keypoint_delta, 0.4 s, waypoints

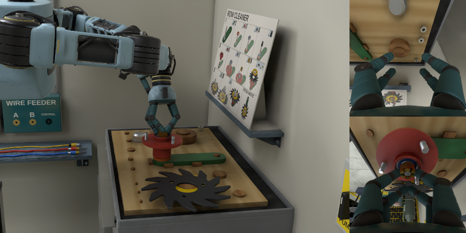R -18 431 1240, 8 93 -37, 98 0 22, 21, tips 19 -19 131, 19 19 131, -19 6 127, -19 -6 127. L -53 386 1488, 42 90 8, -19 0 98, 53, tips 18 35 131, 19 -35 131, -19 -34 131, -19 34 131. Base. Camera 563, 1 30 95, 100 -4 0

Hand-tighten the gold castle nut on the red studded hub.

R526501494440499547399500493t500513496i500478491m500493496r500508496 L500500500499500504501500495t500500500i500500500m500500500r500500500 B500500500
